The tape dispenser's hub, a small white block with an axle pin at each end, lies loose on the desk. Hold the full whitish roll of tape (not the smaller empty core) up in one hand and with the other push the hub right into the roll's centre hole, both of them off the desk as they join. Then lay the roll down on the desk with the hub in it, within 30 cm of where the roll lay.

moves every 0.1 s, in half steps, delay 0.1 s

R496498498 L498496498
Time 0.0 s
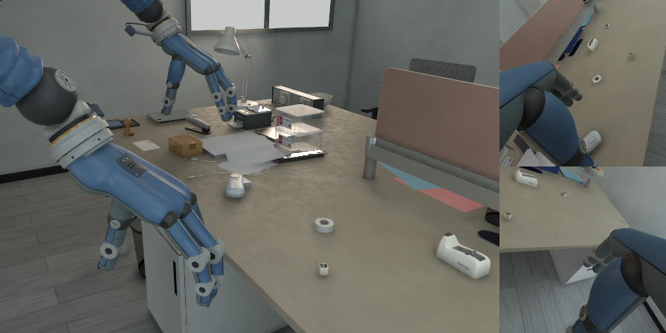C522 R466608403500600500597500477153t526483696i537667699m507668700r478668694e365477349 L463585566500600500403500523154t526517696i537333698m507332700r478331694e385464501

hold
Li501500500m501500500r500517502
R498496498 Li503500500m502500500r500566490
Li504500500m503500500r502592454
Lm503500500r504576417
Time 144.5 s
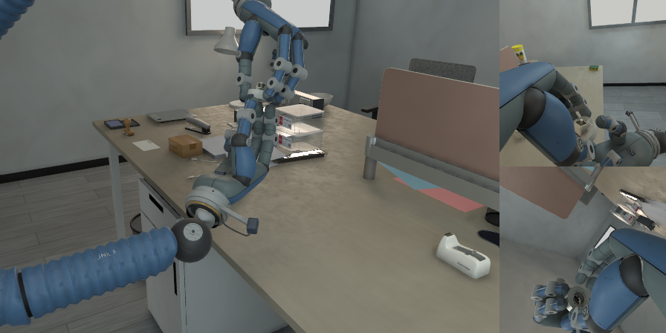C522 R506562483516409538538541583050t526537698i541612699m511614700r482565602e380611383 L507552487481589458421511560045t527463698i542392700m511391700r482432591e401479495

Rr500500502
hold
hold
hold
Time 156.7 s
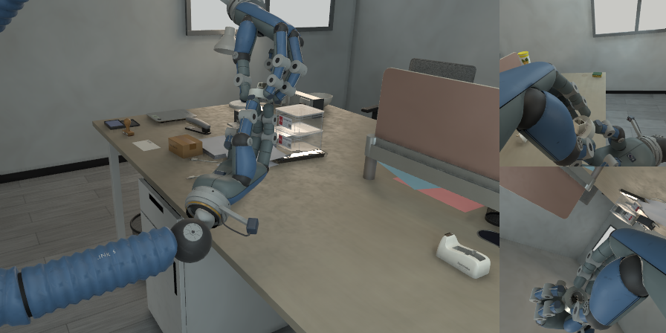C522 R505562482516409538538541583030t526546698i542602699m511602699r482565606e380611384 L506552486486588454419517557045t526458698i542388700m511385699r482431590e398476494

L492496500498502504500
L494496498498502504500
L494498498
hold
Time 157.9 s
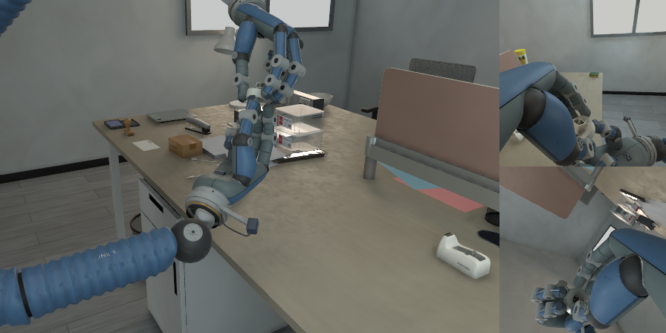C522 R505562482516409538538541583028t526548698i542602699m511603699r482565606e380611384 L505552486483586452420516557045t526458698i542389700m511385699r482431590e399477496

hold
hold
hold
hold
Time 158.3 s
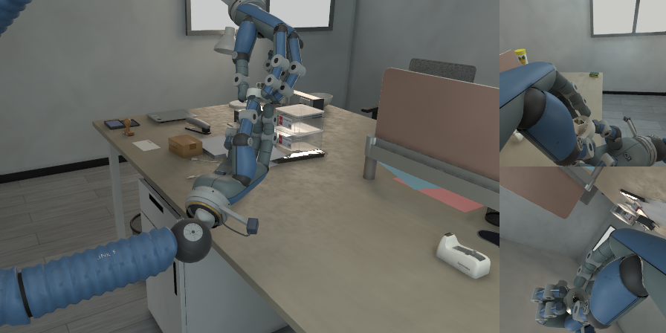C522 R505562482516409538538541583028t526548698i542602699m511603699r482565606e380611384 L505552486483586452420516557045t526458698i542389700m511385699r482431590e399477496

hold
Lt501496499i500503499m500503499r500501502
Lt501504500i500498500m500499500r500502508
Rt501500499 Lt500510500i500493500m500496500r500504514
Lt500510500i500492500r500503512
Lt500508500m500497500r500501508
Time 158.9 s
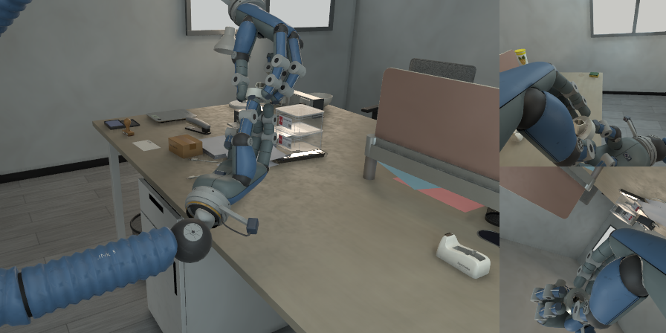C522 R505562482516409538538541583028t526548698i542602699m511603699r482565606e380611384 L505552486483586452420516557052t527463698i542386700m511383699r482434599e399477496

Rt500498500i500501500m500501500 Lt500503500r500500503
Rt500502500i500499500m500499500r500500499
Rt500505500i500498500m500498500r500501496
Rt500506499r500500495
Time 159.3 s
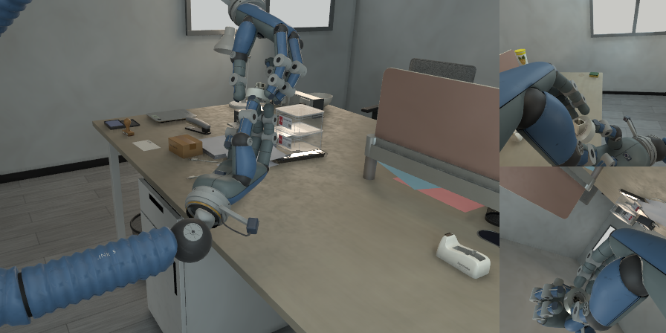C522 R505562482516409538538541583029t527547697i542602699m511603699r482565606e380611384 L505552486483586452420516557063t526470698i542380700m511381699r482435607e399477496

Rm500498499r500500495
Rr500500495
Rt500503499r500501495
Rt500501500r500501496
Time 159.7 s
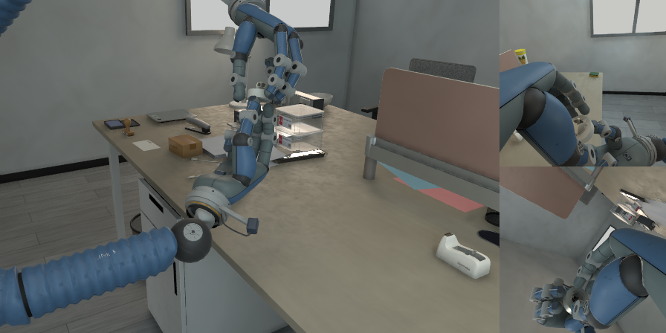C522 R505562482516409538538541583025t527550697i542600699m511603699r482565600e380611383 L505552486483586452420516557063t526470698i542380700m511380700r482435607e399477496

Ri500501500m500499500r500501496
Rt500499500r500501498
Rr500501500
Rr500500502
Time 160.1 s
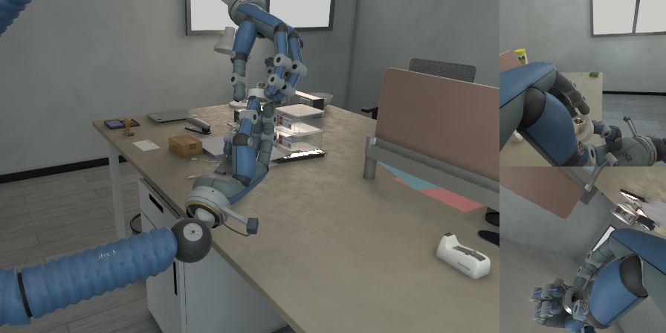C522 R505562482516409538538541583026t527550697i542601699m511603699r482567594e380611383 L505552486483586452420516557064t526470698i542380700m511380700r482435607e399477496

Rr500499503
Rt500501500i500499500m500499500
Rt500502500r500501500
Rm500498499r500501498
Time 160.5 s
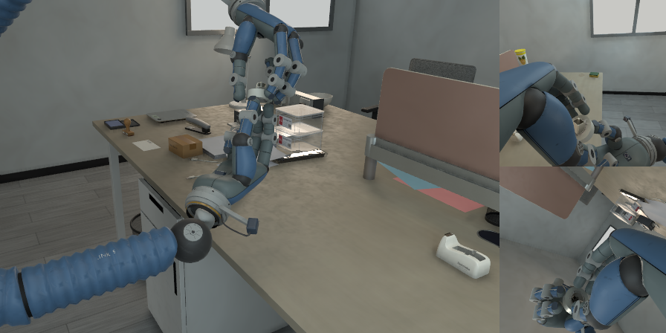C522 R505562482516409538538541583026t527549697i542601699m511602699r482566597e380611383 L505552486483586452420516557064t526470698i542380700m511380700r482435607e399477496

Rt500501500m500499499
hold
Rt499500500i500501500r500499502
Rt500499500r500499503
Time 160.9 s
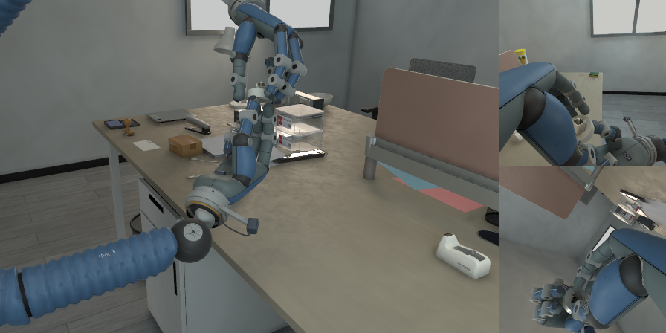C522 R505562482516409538538541583026t527550697i542600699m511602699r482567595e380611383 L505552486483586452420516557064t526470698i542380700m511380700r482435607e399477496

Rr500499504
Rr500499504
Rt500501500
Rt500502500i500499500r500501500
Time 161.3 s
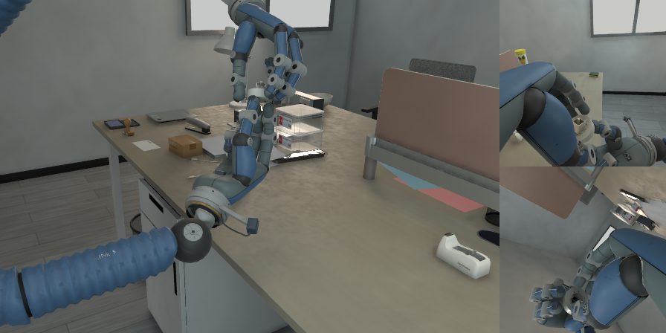C522 R505562482516409538538541583026t527549697i542601699m511602699r482565600e380611384 L505552486483586452420516557064t526470698i542380700m511380700r482435607e399477496

Rr500501498
hold
Rt500501500r500500498
Rr500499500
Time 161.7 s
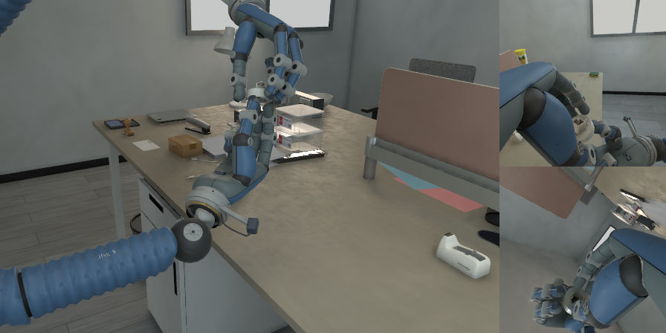C522 R505562482516409538538541583026t527549698i542601699m511602699r482566599e380611384 L505552486483586452420516557064t526470698i542380700m511380700r482435607e399477496

Rt500499500i500501500
Rr500500502
Rr500500503
Rm500500501r500500503
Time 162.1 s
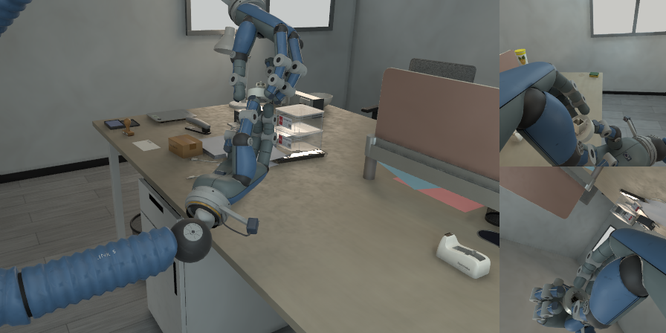C522 R505562482516409538538541583026t527549698i542601699m511602699r482565599e380611384 L505552486483586452420516557064t526470698i542380700m511380700r482435607e399477496

hold
Rr500500501
hold
Rr500500501
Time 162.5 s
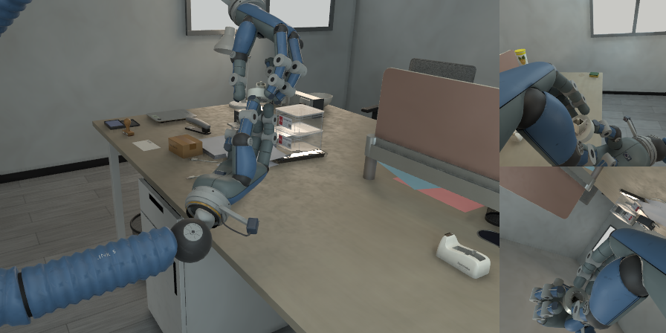C522 R505562482516409538538541583027t527549698i542601699m511602700r482565602e380611384 L505552486483586452420516557064t526470698i542380700m511380700r482435607e399477496

hold
Rr500500501
hold
Rr500499501
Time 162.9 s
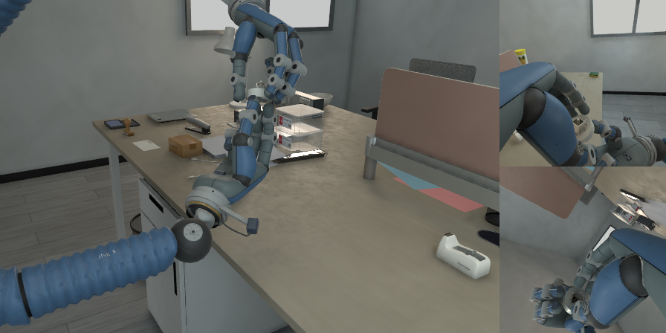C522 R505562482516409538538541583027t527549698i542601699m511602700r482565603e380611383 L505552486483586452420516557064t526470698i542380700m511380700r482435607e399477496

hold
hold
hold
hold
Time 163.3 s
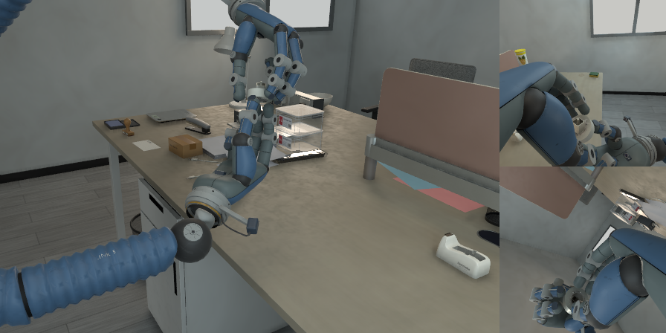C522 R505562482516409538538541583027t527549698i542601699m511602700r482564604e380611383 L505552486483586452420516557064t526470698i542380700m511380700r482435607e399477496

Rr500500501
hold
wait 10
L498496498
L502496498
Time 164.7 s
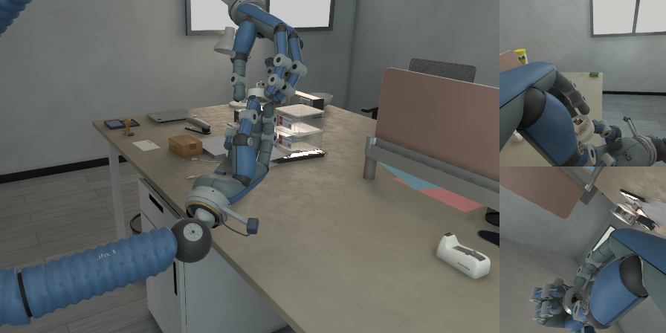C522 R505562482516409538538541583027t527549698i542601699m511602700r482564605e380611383 L505552486483586452420516557064t526470698i542380700m511380700r482435607e399477496

L504498498
L504498498
hold
hold
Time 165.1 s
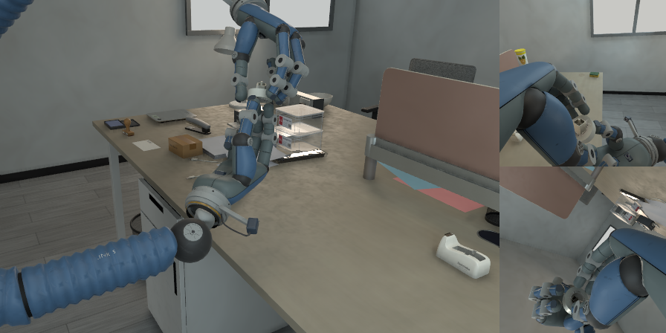C522 R505562482516409538538541583027t527549698i542601699m511602700r482564605e380611383 L506552486483586452420516557064t526470698i542380700m511380700r482435607e400477497

hold
L496488500
L498482504
L498474508
L500470510t500497500i500503500m500503500
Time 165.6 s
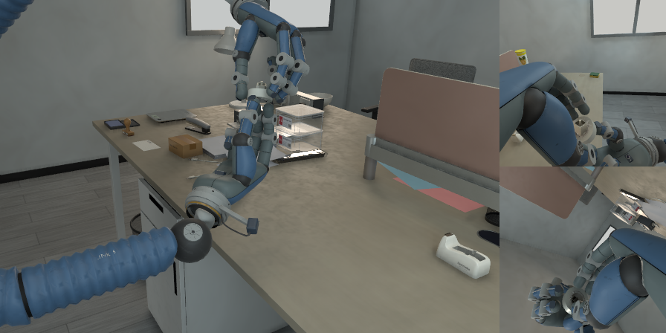C522 R505562482516409538538541583027t527549698i542601699m511602700r482564605e380611383 L507551486483586452420516557064t526470698i542380700m511380700r482435607e400477497

L498468508504494500500t500496500i500502500m500501500r500500499
L498468504508490500500i500503500m500503500r499500500
L496472494514482499500t500496500i500505500m500505500r500500501
L495476488518478499500t500492500i500509500m500509500r500500501
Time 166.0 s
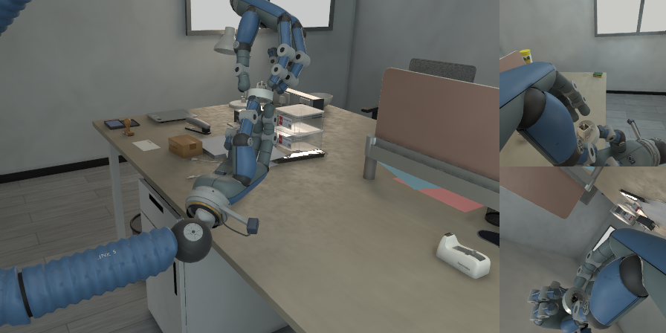C522 R505562482516409538538541583027t527549698i542601699m511602700r482564605e380611383 L507546488485587454418515555057t526466698i542383700m511383699r481435606e399476497

L493482484520474497500t500496500i500505500m500505500
L493486484520476497500t500494500i500505500m500505500
L493490486518480497500t500497500i500505500m500505500
L495494488514486499500t500497500i500505500
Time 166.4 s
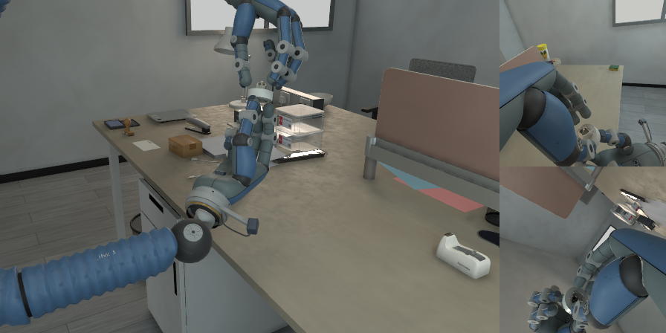C522 R505562482516409538538541583027t527549698i542601699m511602700r482564605e380611384 L507544486492592461411511544042t527459698i542391700m511391700r481435607e392472485

L496498490t500496500i500504500m500504500
L498498494504496500500
L496496496i500502500r500500499
Lt500498500i500503500m500503500
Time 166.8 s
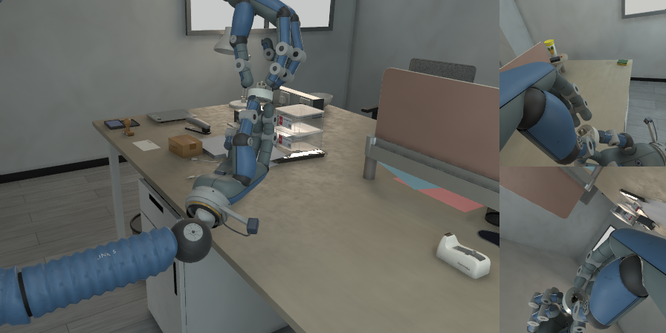C522 R505562482516409538538541583027t527549698i542601699m511602700r482564605e380611384 L507545486494594465409509539033t527455698i542396700m511396700r481435607e388472479

Li500502500m500501500
L496496498t500495499i499503499m500503499r500500497
Lt500499500i500501500m500501500r500500501
Lt500497500i500502500m500502500r500500499
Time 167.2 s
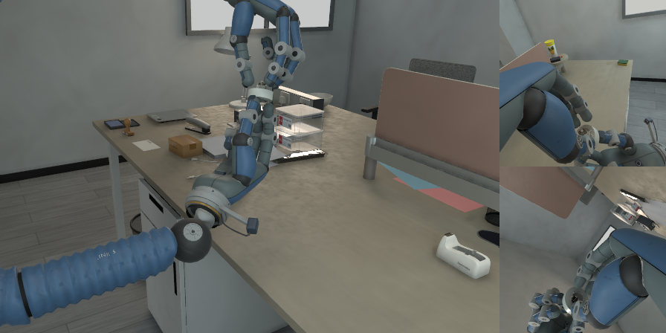C522 R505562482516409538538541583027t527549698i542601699m511602700r482564605e380611384 L507544486494594465409509539027t527452698i541400699m511398699r481435605e388471478

Lt500501500i500499500m500499500r500500501
Lt499500500i500499500m501500500r500500501
hold
hold
L498498496502494506500t500499500
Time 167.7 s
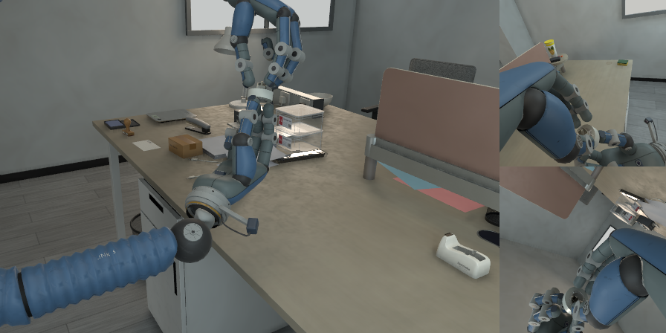C522 R505562482516409538538541583027t527549698i542601699m511602700r482564605e380611384 L507544486494594465409509540027t526452698i542399700m512399699r481435607e388472478

L498498494504490508500t501497500i500502500m499501500r500500497
L500500494504490508500t500496500i500505500m499505500r501500500
L498498494t500496500r500500501
Lt500496500i500505500m500505500
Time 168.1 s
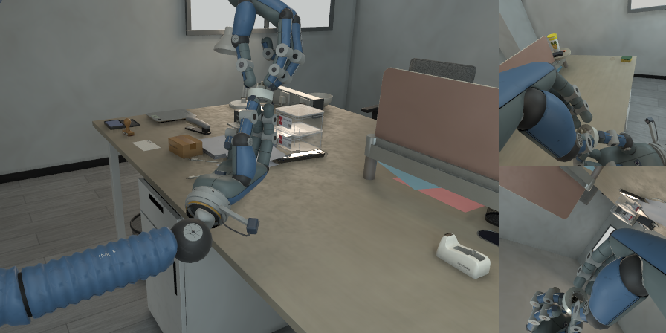C522 R505562482516409538538541583027t527549698i542601699m511602700r482564605e380611384 L507545485492594466407505535021t527449698i542402700m511402699r482435606e388472476

Lt500497500i500505500m500504500
Lt500497500i500505500m500504500
Lt500497500i500505500m500505500
Lt500501500i500505500m501500500
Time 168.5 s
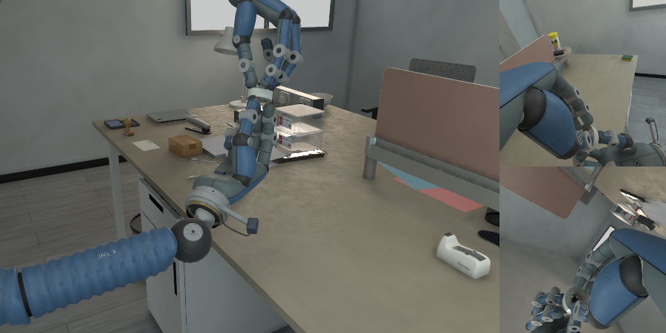C522 R505562482516409538538541583027t527549698i542601699m511602700r482564605e380611384 L507545485492594467406504535012t527445698i542408700m511407700r482435607e388473476

Li500505500m500499500
Li500506500
Lt500496499i500500499m500503499r500500498
Lt500494499i499500499m500504499r500500495
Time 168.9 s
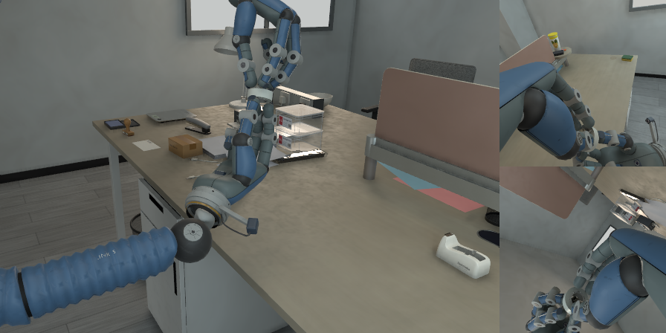C522 R505562482516409538538541583027t527549698i542601699m511602700r482564605e380611384 L507545485492594467406504535010t527446698i542415700m511406700r482435607e388473476

Lm500504499
Lr500500495
Lr500500495
Lr500499495
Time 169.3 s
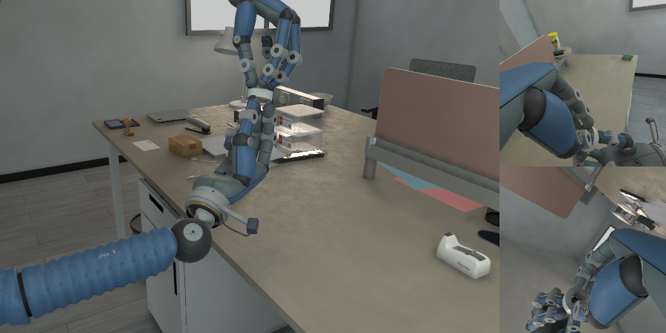C522 R505562482516409538538541583027t527549698i542601699m511602700r482564605e380611384 L507545485492594467406504535008t527444698i541414699m511407700r482435600e388473476

hold
Lr500498498
Lm500504499r500499498
Rt500499500r500500501 L496496500498500500500t499499500m500503499r500499500
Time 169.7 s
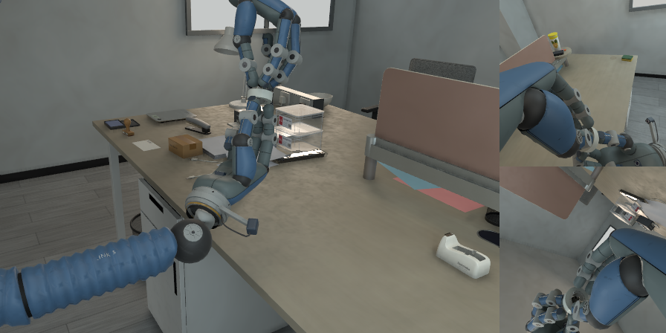C522 R505562482516409538538541583027t527549698i542602699m511602700r482564605e380611384 L507545485492594467406504535005t528442697i541414699m511408700r481434596e388473476

L496494502494500500500m500502499r500500501
Ri500501500r500500501 L496494504486500499500
Rm501500499 L496494510476500499500r500501501
L497496514468500498500
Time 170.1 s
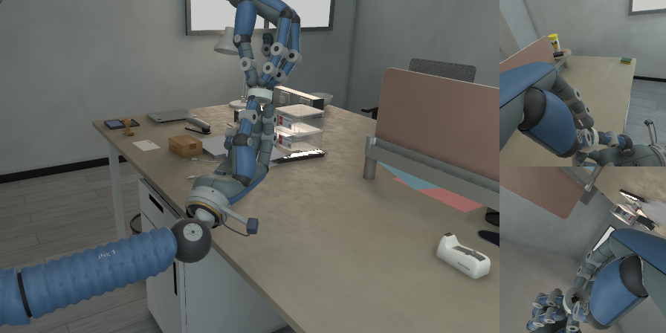C522 R505562482516409538538541583028t526548698i542602699m511602700r482564606e380611384 L507544485492592463406506535005t527443698i541414699m511409699r481433596e389472478

L497498516462500498500t499498500
L497498516460500498500t499498499m500502500
Ri500499500 L497500514460500498500t499497499i500501500r500499499
L497500514460500498500
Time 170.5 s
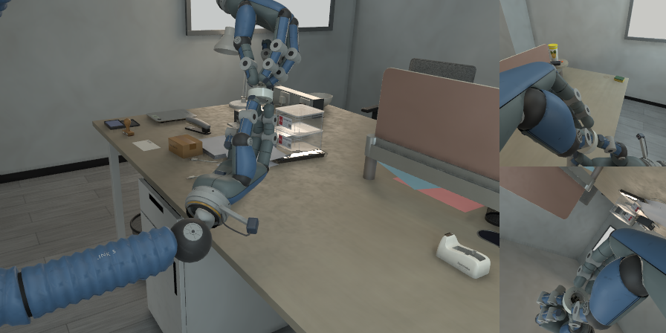C522 R505562483516409538538541583029t526548698i542603699m512602699r482564606e380611383 L507544487493583444407514533004t527442697i541414699m511410699r481434597e391471488

Rm500500501 L495502514460500498500r500499499
L495504514460500498500r500500499
L495506514460498498500m500502499
Rm499499500 L497506512462500498500
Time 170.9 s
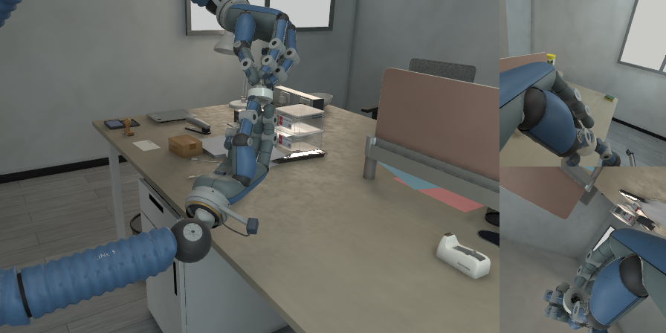C522 R505562482516409538538541583029t526548698i542602700m512603700r482564606e380611383 L507544489494568427407523529002t527440697i541415699m511410699r481433596e395471501

L497506512462500498500
L496506508468500500500
hold
L496500500490500500500
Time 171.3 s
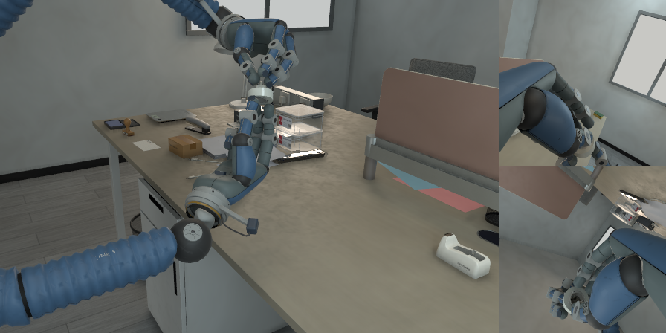C522 R506562482516409538538541583028t526548698i542602700m511602700r482564606e380611383 L507544490494551414407529523001t527440697i541415699m511411699r481433595e398474513

Ri499500501 L496498496498500500500
hold
Rm501500500 Lr500500501
hold
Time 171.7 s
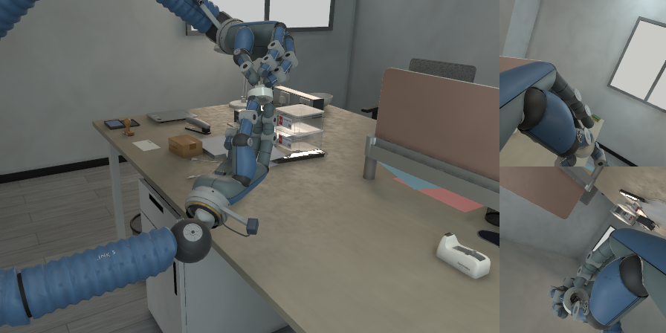C522 R505562482516409538538541583028t527548698i541602700m511602700r482564606e380611383 L507544490494549413407529523000t527440697i541415699m511412699r481433595e399475515

Lt499500500r500500502
Ri500499499
hold
L496496498
Rt500500501 Lr500500499
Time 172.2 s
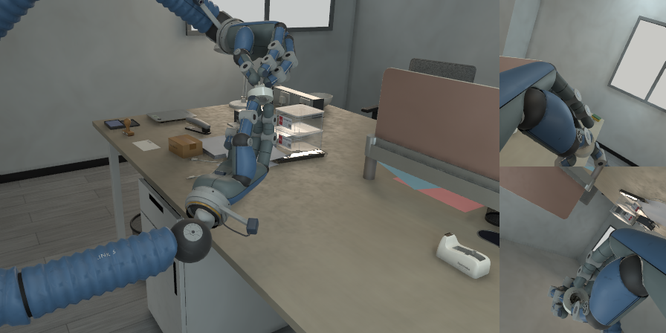C522 R505562482516409538538541583028t527548698i541602700m512602700r482564606e380611383 L507544490494549413407529523000t527440697i541415699m511412699r481433597e399475514

Ri500499500 Lt500499500i500501500
Lt499500500
Rm499499500
hold
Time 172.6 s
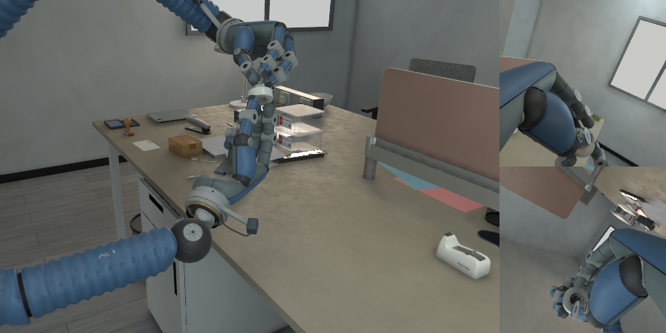C522 R505562482516409538538541583028t527548699i541602700m512602700r482564606e380611383 L507544490494549413407529523000t527439697i541415699m511412699r481433596e399475515

Ri501500499 Lr500500501
Rt499500499m500500499
hold
Rm500501500
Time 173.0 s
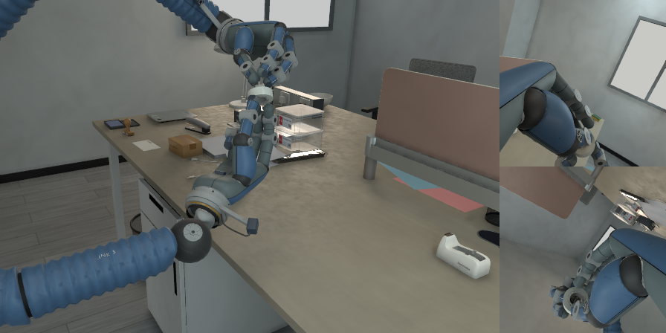C522 R505562482516409538538541583028t526548698i542602699m511601699r482564606e380611383 L507544490494549413407529523000t527440697i541416699m511412699r481433597e399475515

Ri499500501 Lr500501500
hold
Rt500499500
hold
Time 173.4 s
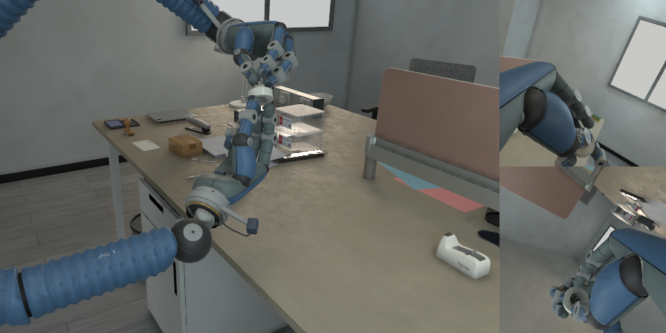C522 R505562482516409538538541583028t526548698i542602700m511602699r482564606e380611383 L507544490494549413407529523000t527440697i541416699m511412699r481434597e399475515

L496494498
hold
Rt501500500 L496492498
L498492498
